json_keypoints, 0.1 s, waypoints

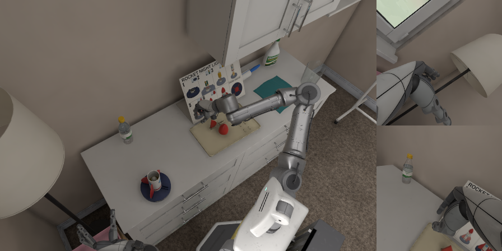R 594 -265 205, 7 17 -98, 100 -8 6, 11, tips 15 31 134, 17 71 136, 6 46 80, -11 43 71. L 545 406 320, 94 -35 5, -35 -94 -3, 104, tips 9 10 133, 25 -112 135, 7 -113 135, -11 -113 131. Base. Camera 139 393 1333, 35 -43 -83, -76 -65 2
{"right": {"points": [585.7, -285.3, 323.0, 578.5, -264.1, 204.0, 609.7, -266.5, 205.9], "thumb": [15.3, 31.0, 134.2], "index": [16.6, 70.5, 135.7], "middle": [6.4, 46.5, 80.5], "ring": [-10.8, 43.4, 71.2]}, "left": {"points": [433.0, 447.2, 314.0, 524.0, 347.5, 318.0, 566.8, 463.5, 321.9], "thumb": [8.8, 9.9, 133.1], "index": [24.9, -112.5, 134.8], "middle": [6.5, -112.5, 135.3], "ring": [-11.4, -113.2, 131.3]}, "base": [0.0, 0.0, 0.000]}

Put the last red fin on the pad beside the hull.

{"right": {"points": [559.0, -398.5, 269.9, 555.5, -364.3, 153.8, 586.7, -371.9, 155.1], "thumb": [15.3, 30.8, 134.4], "index": [16.3, 69.8, 135.6], "middle": [6.3, 46.6, 80.7], "ring": [-10.8, 43.5, 70.5]}, "left": {"points": [432.6, 446.7, 313.9, 523.7, 347.2, 318.0, 566.4, 463.2, 322.0]}, "base": [0.1, 0.5, 0.000]}
